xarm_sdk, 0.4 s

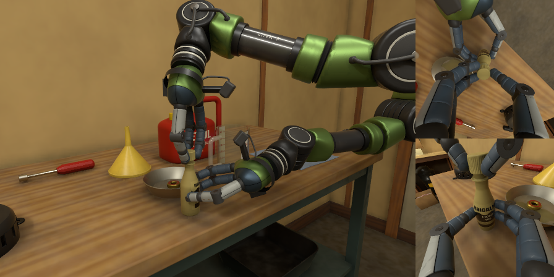R 726 124 45, 95 17 -27, 17 -98 0, 28, tips 0 -22 144, 12 23 146, -12 23 146. L 734 127 123, 0 0 -100, 18 98 0, 16, tips 0 17 146, 12 -17 147, -12 -16 147. Camera 643 609 266, 11 -97 -23, -99 -11 -1
right.set_servo_cartesian([725.8, 124.0, 44.6, -180.0, -74.5, 10.0])
right.set_gripper_position(191)
right.move_thumb(0.0, -22.4, 144.4)
right.move_index(11.5, 22.9, 146.2)
right.move_middle(-11.5, 23.2, 146.4)
left.set_servo_cartesian([734.0, 126.6, 122.8, 180.0, -0.1, 169.4])
left.set_gripper_position(107)
left.move_thumb(0.0, 16.9, 145.9)
left.move_index(11.5, -16.5, 147.3)
left.move_middle(-11.5, -15.5, 146.8)

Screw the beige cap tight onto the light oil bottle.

right.set_servo_cartesian([726.0, 124.1, 44.0, -179.9, -74.5, 9.8])
right.set_gripper_position(93)
right.move_thumb(0.0, -1.0, 135.6)
right.move_index(11.5, 4.8, 139.7)
right.move_middle(-11.5, 4.6, 139.8)
left.set_servo_cartesian([735.5, 126.4, 121.7, 179.8, -0.1, 126.4])
left.set_gripper_position(0)
left.move_thumb(0.0, -6.5, 133.7)
left.move_index(11.5, 1.8, 139.2)
left.move_middle(-11.5, 1.8, 138.7)
